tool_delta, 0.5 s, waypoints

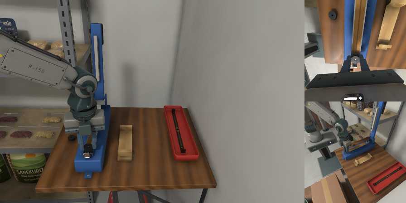R -173 485 497, 0 100 0, 97 0 25, 26. Base. Camera 575, 4 53 85, 100 -7 0

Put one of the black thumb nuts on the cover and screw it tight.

R499502501500500611492 B500500500
